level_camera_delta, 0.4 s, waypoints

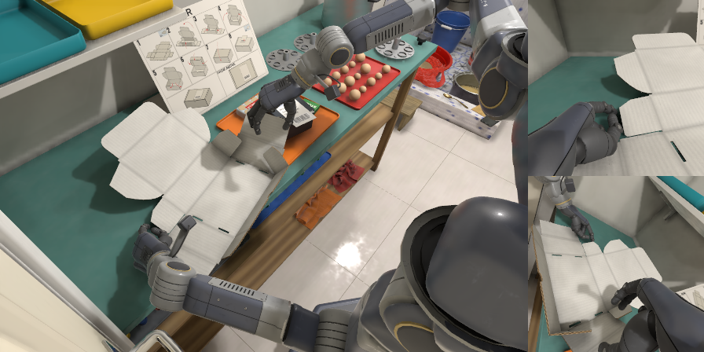R 31 573 649, -9 100 4, -97 -8 -22, 57, tips 15 11 124, 24 83 125, 6 83 125, -10 40 66, -21 39 60. L -214 724 406, 15 81 57, 93 7 -35, 0, tips 33 -78 94, 29 -110 121, 5 -40 64, -10 -37 59, -22 -37 54. Base. Camera 1544, 1 76 65, 100 -2 0

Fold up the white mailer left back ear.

R412545430504497496500t500500500i500500500m500500500l500500500 L501502500500500500501t500499501i500499500m500500500r500500500l500500500 B500500500
